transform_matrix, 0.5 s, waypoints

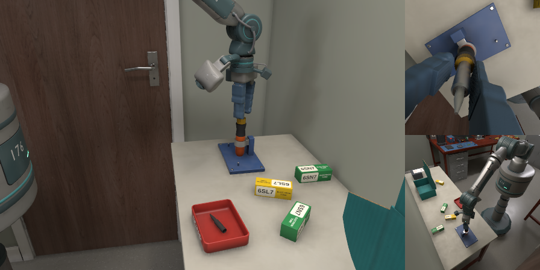R 739 125 160, 0 0 -100, -79 -62 0, 26. Camera 422 -656 478, 22 88 -42, 97 -25 -1
matrix: 0.619 -0.785 -0.002 0.739 -0.785 -0.619 -0.001 0.125 -0.001 0.002 -1.000 0.160; gripper: 0.026

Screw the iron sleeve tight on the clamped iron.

matrix: 0.996 -0.084 0.002 0.748 -0.084 -0.996 -0.002 0.123 0.003 0.002 -1.000 0.160
